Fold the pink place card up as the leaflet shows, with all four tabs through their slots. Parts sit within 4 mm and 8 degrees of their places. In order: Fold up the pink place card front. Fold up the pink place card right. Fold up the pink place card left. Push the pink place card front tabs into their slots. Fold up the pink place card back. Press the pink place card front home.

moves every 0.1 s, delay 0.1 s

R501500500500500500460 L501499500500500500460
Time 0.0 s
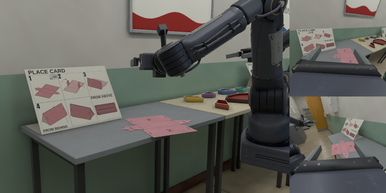C510 R608512596407517466466504594110e694463556 L503514484477511597597503523110e580469451

R500502500501500501460 L501502502500501502460
R499505500503499502460 L501505504501502504460
R498512499507498504460 L502510508502503507500
R496519498511498506460 L503516512502505512500
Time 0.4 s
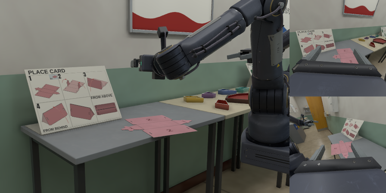C510 R607516595407515466465495593070e693463558 L503518487480507598597511520087e579471449

R495522498513498508463 L503520514502506515460
R495524498514497508500 L503522515503507515460
R495525498514497508500 L503522516503507516470
R495525497515497509500 L504522516503507516500
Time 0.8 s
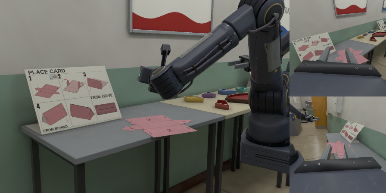C510 R605525594407512465463474589036e690461571 L504526493488499599594531512037e572478441

R495525497515498509500 L504522515503507516500
R495525497515497508500 L504523515502507516500
R495524498515497508500 L504523515502507516500
R495524498514497509500 L504522515503507516500
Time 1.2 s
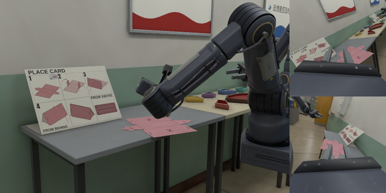C510 R602536593407508463464450579036e683463590 L506537500500493600585553504036e564489434

R495525497514497509500 L504522515503507516500
R495525497515497508500 L504523515502507515500e483528490
R495525497515498508500 L504523514502507516500
R495525496515497508500 L505523514503507516500
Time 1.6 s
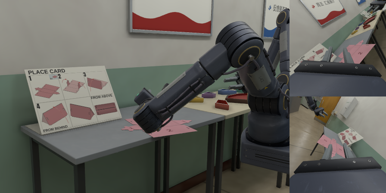C510 R599548592408504461469429564036e674470610 L507547506513490599569572498036e556502430

R495524497515497508500 L504523515503507516500
R495525497515497509500 L504524515503507516500
R495525497515497509500 L505524514503507516500
R495526497515497508500 L505525514503507516500
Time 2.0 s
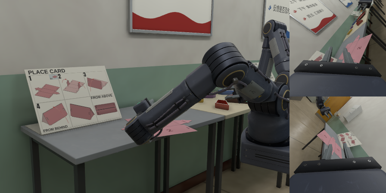C510 R596560590410501456478412542036e665482626 L509560514528490595546589496036e547514430

R495528496515497508500 L505526514502506516500
R494529495514497509500 L506528513502506516500
R493533495514498509500 L507532513503507516500
R492536494515498508500 L507536513503507516500
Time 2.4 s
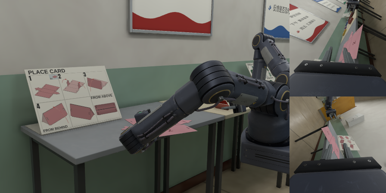C510 R593572589411499454488404524036e658499639 L511571519538493592526596497036e540526433

R491538493515497508500 L508539513503507516500
R490538493513497507500 L509539512502507515500
R492532494511498506500 L508534509502505512500
R496521496508499504500 L506523506501503509500
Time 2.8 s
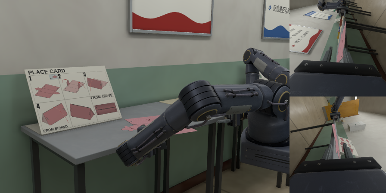C510 R588589585413499450499400502036e650518646 L514590524549498587503600500036e535538438

R498511497 L504512503500502505500
R500504499501500500500
hold
hold
